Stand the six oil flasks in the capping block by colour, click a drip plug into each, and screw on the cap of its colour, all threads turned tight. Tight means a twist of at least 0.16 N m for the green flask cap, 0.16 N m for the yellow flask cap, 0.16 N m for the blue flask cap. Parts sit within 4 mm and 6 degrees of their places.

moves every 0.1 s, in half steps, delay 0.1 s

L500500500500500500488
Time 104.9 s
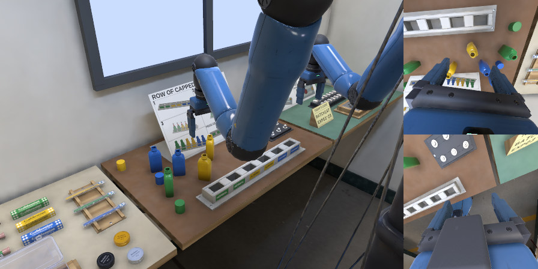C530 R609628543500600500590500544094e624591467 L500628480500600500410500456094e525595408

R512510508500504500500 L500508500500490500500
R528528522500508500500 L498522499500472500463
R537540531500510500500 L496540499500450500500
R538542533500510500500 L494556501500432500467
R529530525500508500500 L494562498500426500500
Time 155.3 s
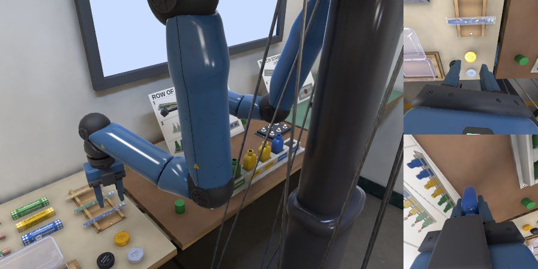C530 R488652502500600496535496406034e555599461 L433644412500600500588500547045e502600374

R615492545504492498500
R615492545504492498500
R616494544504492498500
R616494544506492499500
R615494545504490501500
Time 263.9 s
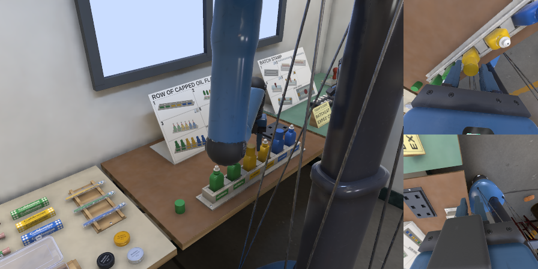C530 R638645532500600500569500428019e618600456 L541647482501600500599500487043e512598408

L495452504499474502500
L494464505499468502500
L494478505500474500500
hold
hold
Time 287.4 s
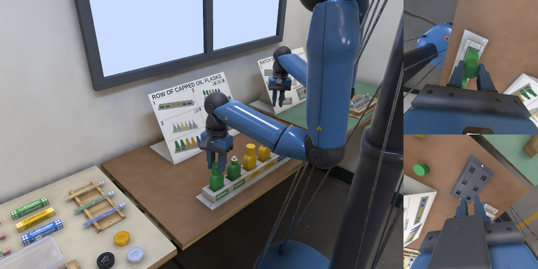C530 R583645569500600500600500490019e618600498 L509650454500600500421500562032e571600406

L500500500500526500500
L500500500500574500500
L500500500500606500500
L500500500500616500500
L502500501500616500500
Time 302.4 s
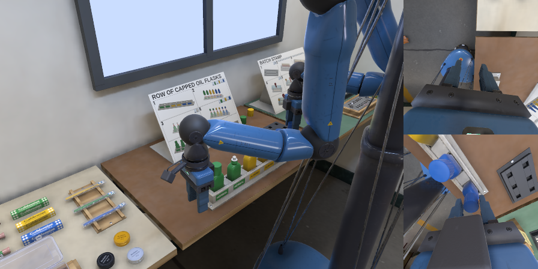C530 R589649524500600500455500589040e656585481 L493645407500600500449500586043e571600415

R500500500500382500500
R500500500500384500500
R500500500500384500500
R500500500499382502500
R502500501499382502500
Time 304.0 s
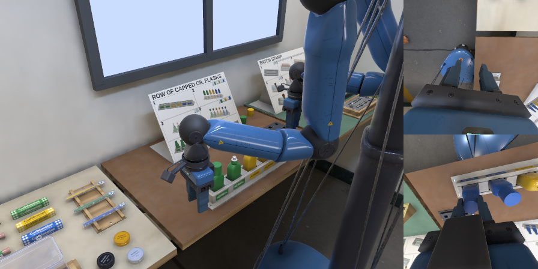C530 R589649524500600500418500443032e656585481 L493645407500600500449500586043e571600415

R500500500500616500500
R501500498500618500500
R501500498501618498500
R500500500501618498500
R502500501500616500500
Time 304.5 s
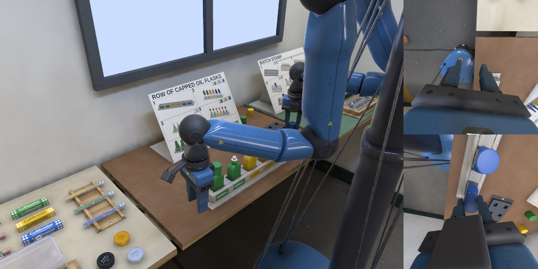C530 R589649524500600500412500548032e656585481 L493645407500600500449500586043e571600415

R502500501500618500500
R501500498501618498500
R501500498499618497500
R503500499498618499500
R503500499498618499500
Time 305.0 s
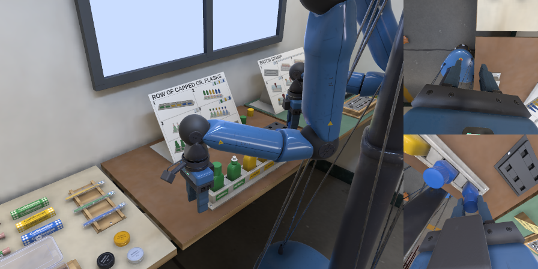C530 R589649524500600501504499600032e656585481 L493645407500600500449500586043e571600415

R501500498498616499500
R501500498499616497500
R501500498501618498500
R501500498500618500500
R501500498500618500500
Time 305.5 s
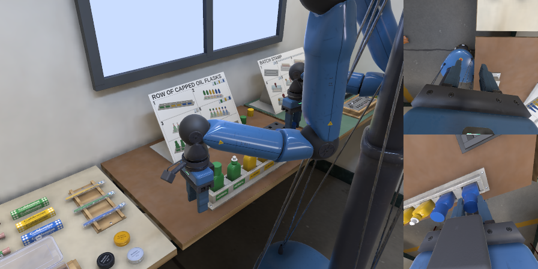C530 R589649524500600500592500540032e656585481 L493645407500600500449500586043e571600415

R501500498498618499500
R501500498498618499500
R501500498498618499500
R501500498498618499500
R501500498499618497500
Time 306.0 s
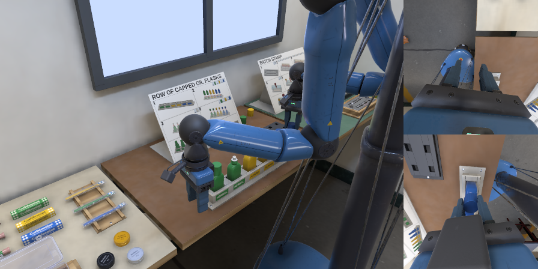C530 R589649524500600500567500426032e656585480 L493645407500600500449500586043e571600415

R501500498499616497500
R501500498500616500500
R501500498500610500500
R501500498498568499500
R501500498498524499500
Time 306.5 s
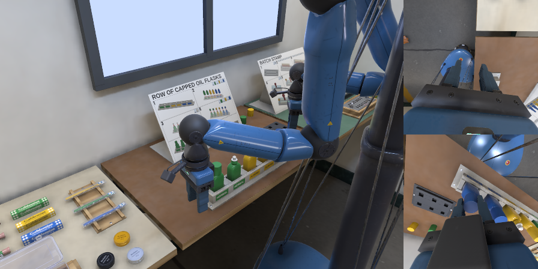C530 R589650524500600501470501404032e656585481 L493645407500600500449500586043e571600415

hold
hold
R501500498498500499510
R501500498498500499508
hold
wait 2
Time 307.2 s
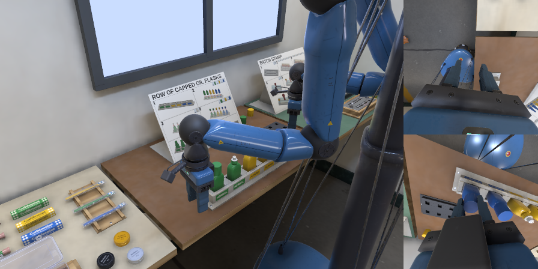C530 R589650524500600500466500406042e656585481 L493645407500600500449500586043e571600415

hold
R499498502500492500500
R499500502500450500500
R500500500500406500500
R500500500500386500500
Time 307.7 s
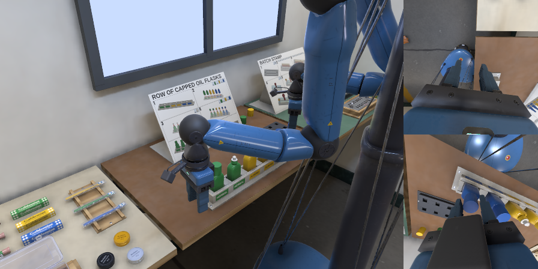C530 R589650524500600500482500402040e656585481 L493645407500600500449500586043e571600415

R500500500500384500500
R500500500497384501500
R500498500498390499482
R500498500500432500500
R501500498500476500500
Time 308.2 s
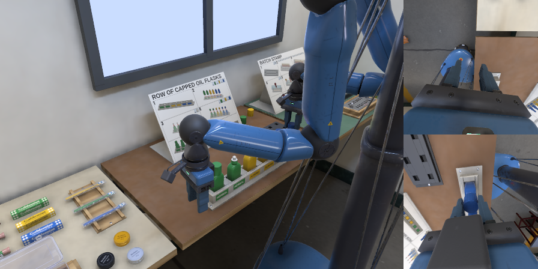C530 R589650524501600500578500438033e656585481 L493645407500600500449500586043e571600415

hold
R501500498500508500500
R500500500500550500500
R500500500500594500500
R500500500500614500500
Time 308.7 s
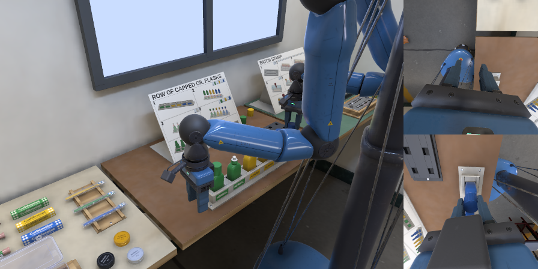C530 R589650524500600500575500433032e656585481 L494645407500600500449500586043e571600415

R500500500500618500500
R501500498500618500500
R501500498500608500500
R501500498500568500500
R501500498500526500500
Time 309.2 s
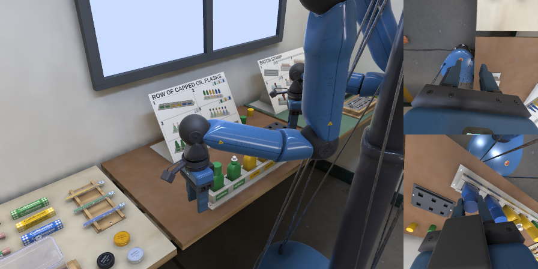C530 R589650524500600500477500403033e656585481 L493645407500600500449500586043e571600415

hold
hold
R500500500498502499511
hold
hold
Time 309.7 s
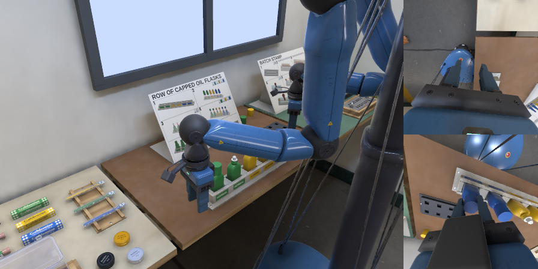C530 R589650524500600500467500405032e656585481 L493645407500600500449500586043e571600415

hold
R500496500500502500500
R500480500
R499462502500496500500
R493450514499466497500
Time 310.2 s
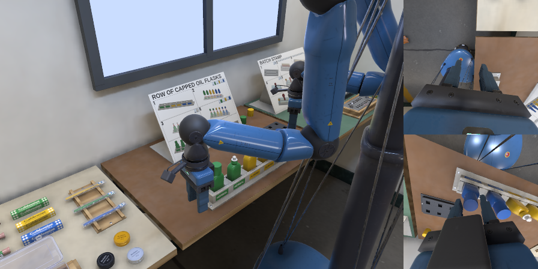C530 R589647524500600500467500406043e656585481 L493645407500600500449500586043e571600415

R486446531499436494503
R478458553500420493500
R471476570498412492505
R468494582497408493500
R466510591497408493500
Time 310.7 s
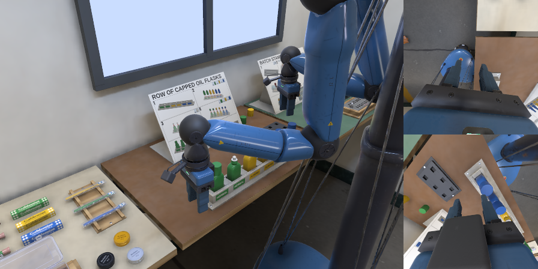C530 R583637539505600501541499409048e637595486 L493645407500600500449500586043e571600415

R467522597498408496500
R468528602496406499500
R469534608494404498504
R469540612496402499500
R469544615494400501500
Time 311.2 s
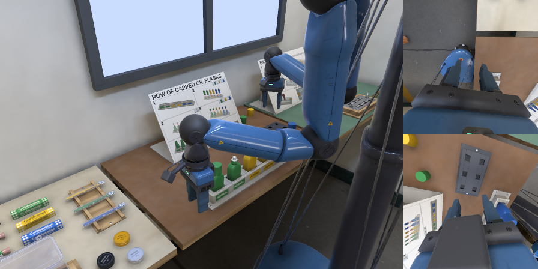C530 R575644565506600502594495466052e620600499 L494645407500600500449500586043e571600415

R468546617493400503500
R468548617495400504500
R471548616498400503500
R472548612498402503500
R472544604499410504500
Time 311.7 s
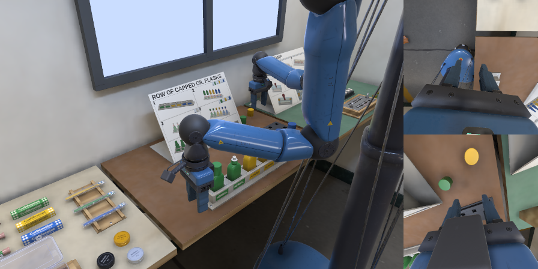C530 R566657597503600500582497557052e604599524 L493645407500600500449500586043e571600415

R476538588499424504500
R482528561499446504500
R489516534501468503500
R494508513502486501500
hold
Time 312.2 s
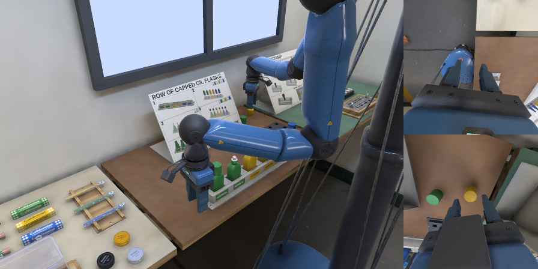C530 R562665615500600499542500591052e596592544 L493645408500600500449500586043e571600415

hold
hold
R500500500
hold
hold
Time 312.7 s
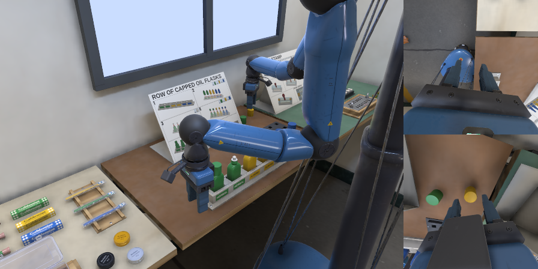C530 R561665615500600500541500591052e595592544 L493645407500600500449500586043e571600415

hold
R500506500
R498514499500500500494
R497524501
R498528503500500500491
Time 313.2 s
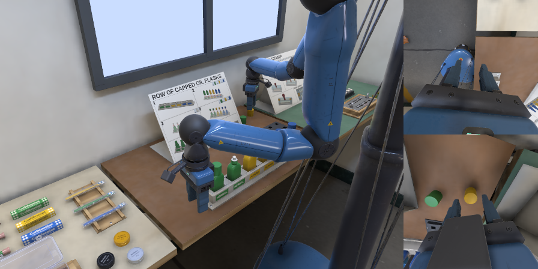C530 R561667615500600500541500591052e595592545 L493645407500600500449500586043e571600415

R499528502
R500526500
R501518498
R500512500
hold
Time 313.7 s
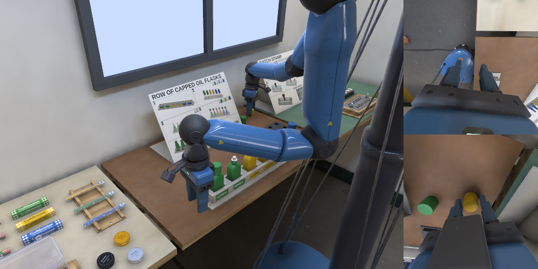C530 R561674615500600500541500591043e594590547 L493645407500600500449500586043e571600415

hold
hold
R500500500500500500480
hold
hold
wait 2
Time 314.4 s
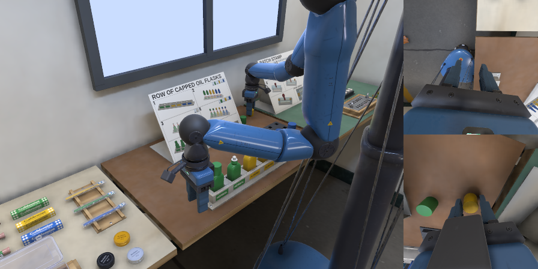C530 R561675615500600500541500591034e594590548 L493645407500600500449500586043e571600415

hold
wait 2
R501484498
R501470496500492500500
R500460478500460500500
R502454455498426499500
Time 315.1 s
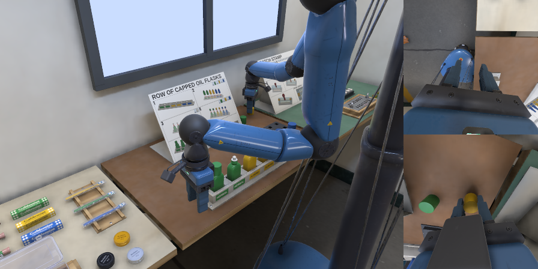C530 R561670615500600500535500594032e595592544 L493645407500600500449500586043e571600415

R504452430498408499500
R504454410498402499500
R501458396498402499500
R499460390496404499500
R498462387496406499500
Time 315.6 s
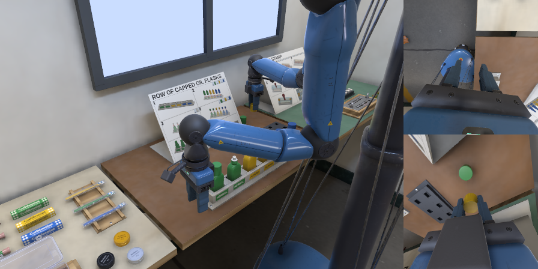C530 R561659595501600500459500591032e602599526 L493645407500600500449500586043e571600415

R496464386496406499500
R495466385496408499500
R495468385496410502500
R496468383496410502500
R496468383496410502500
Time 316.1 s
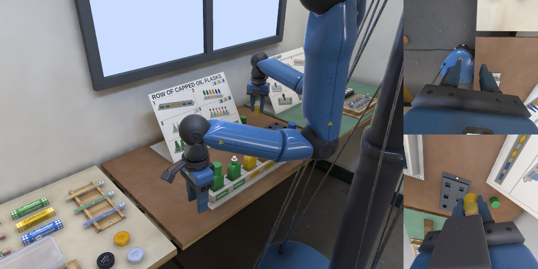C530 R560649564502600499404502526032e614601507 L493645407500600500449500586043e571600415

R493470383496408502500
R493472383494408501500
R493474383496410502500
R494476382496410502500
R495482380496408502500
